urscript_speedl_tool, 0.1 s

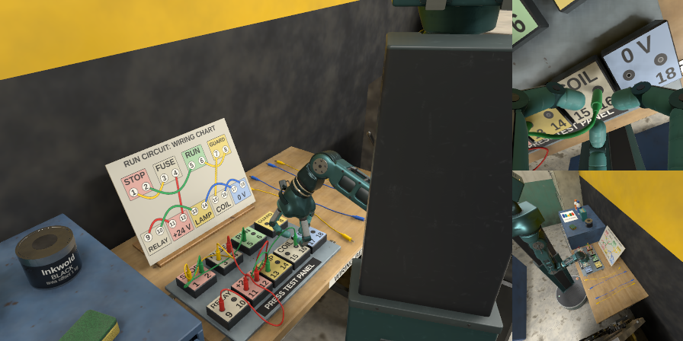R 81 687 853, 0 100 0, 98 0 -19, 31, tips 0 -23 136, 21 12 136, -21 12 136. Base. Camera 757, -2 48 87, 100 4 0

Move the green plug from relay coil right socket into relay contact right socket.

speedl(in_tool([-0.004, 0.000, 0.047, 0.00, 0.00, 0.00]), a=5)
rq_move(215)
set_thumb([0.000, 0.000, 0.000])
set_index([0.000, 0.000, 0.000])
set_middle([0.000, 0.000, 0.000])
set_base([0.000, 0.000, 0.00])
